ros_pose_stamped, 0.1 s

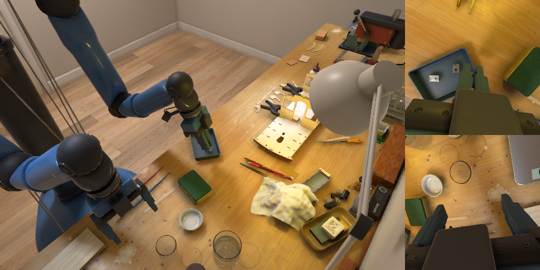R 615 -16 134, 25 9 -96, -9 -99 -12, 94. L 552 314 71, 33 10 -94, 31 -95 1, 8. Camera 932 -117 709, -47 51 -72, 75 66 -2
right_pose: {position: {x: 0.6150, y: -0.0158, z: 0.1344}, orientation: {x: -0.990, y: 0.052, z: -0.123, w: 0.054}}
right_gripper: {position: 0.0940}
left_pose: {position: {x: 0.5518, y: 0.3139, z: 0.0709}, orientation: {x: -0.972, y: -0.154, z: -0.175, w: 0.023}}
left_gripper: {position: 0.0079}

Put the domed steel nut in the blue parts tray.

right_pose: {position: {x: 0.6148, y: -0.0154, z: 0.1344}, orientation: {x: -0.990, y: 0.052, z: -0.123, w: 0.054}}
left_pose: {position: {x: 0.5165, y: 0.3359, z: 0.0596}, orientation: {x: -0.972, y: -0.155, z: -0.173, w: 0.024}}
left_gripper: {position: 0.0052}
